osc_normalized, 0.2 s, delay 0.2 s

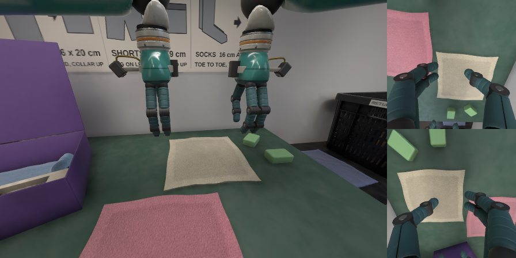R 508 -121 153, 0 0 -100, -99 -12 0, 50, tips 0 -34 145, 12 33 147, -12 33 146. L 492 72 154, 1 0 -100, 99 14 1, 50, tips 0 34 146, 12 -33 147, -12 -33 147. Base. Head 0 24. Camera 201 0 269, 91 0 -41, 0 -100 0

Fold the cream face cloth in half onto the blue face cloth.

[0.221, -0.036, -0.112, 0.000, 0.000, 0.000, 0.20, 0.000, 0.000, 0.000, 0.000, 0.000, 0.000, 0.000, 0.000, 0.000, 0.190, -0.045, -0.107, 0.000, 0.000, 0.000, 0.20, 0.000, 0.000, 0.000, 0.000, 0.000, 0.000, 0.000, 0.000, 0.000, 0.000, 0.000, 0.000, 0.000, 0.000]
